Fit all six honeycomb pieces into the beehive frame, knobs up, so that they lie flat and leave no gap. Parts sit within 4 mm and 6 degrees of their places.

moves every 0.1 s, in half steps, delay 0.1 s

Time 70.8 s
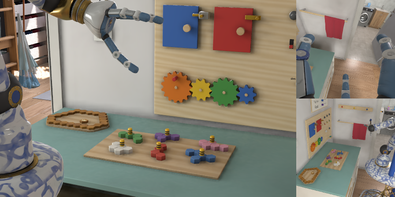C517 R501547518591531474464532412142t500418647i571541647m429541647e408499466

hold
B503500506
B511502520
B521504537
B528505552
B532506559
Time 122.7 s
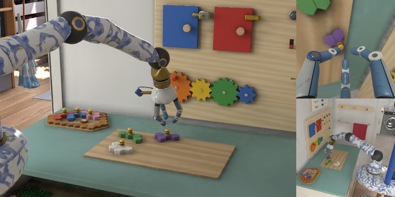C517 R519645646515595528565469569028t500478647i519511647m481511647e446553589

R499542498
R502530499e498522507
R500516500e497512505
hold
Rt500499500
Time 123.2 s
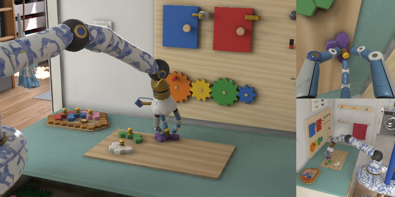C517 R519653646515595528565469569027t500479646i519511647m481511647e447559590

R500500500
hold
hold
Rt500498501
hold
R499500498
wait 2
Rt500498501
Rt500504500i496497500m504498500
hold
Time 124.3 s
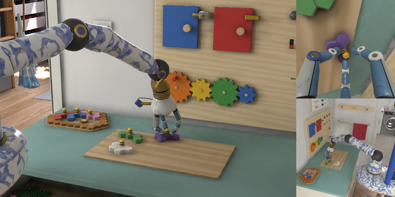C517 R519653646515595529565469569027t500479646i519511647m481511647e447558590

Rt500505500i496497500m504498500
Rt500505500i495497500m504498500
Rt500505500i495497500m504498500
Rt500505500i495497500m504497500
Rt500499500i500500499m505497500
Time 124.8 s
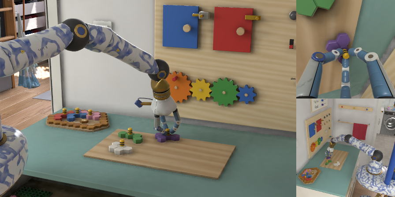C517 R519653645515595529565469569014t500485647i513508647m487508647e447558590

Rt500511494i484491490m515492491
Rt500522486i472483478m527485479
Rt500523486i471484478m526485478
R500488500m525485480
R500466500
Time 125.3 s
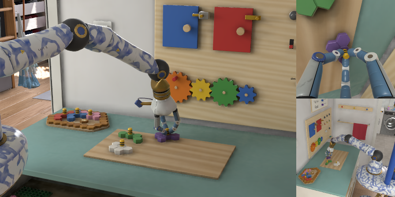C517 R519653645515595528565469569010t500487645i512507646m489506646e447558590

R488442508m525486481
R467424521
R438428538498502501500t500523487i471483478m527485479
R415448549498504501500
R401472558496506501500t500525484i468482473m530483475
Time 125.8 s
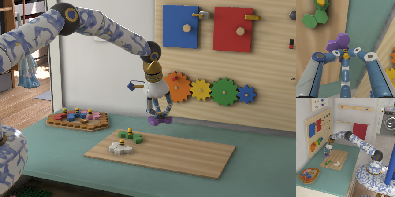C517 R510637651515595528566469569010t500487646i512506646m490506646e440547591

R396488562496506501500t500528481i465480469m532481471
R394496564496506501500t500523486i470483477m527484478e424492538
R394500564497506503500t500521488i472484480m525485481e425500536
R394500564497506503500
R394500562498506501500i472484479
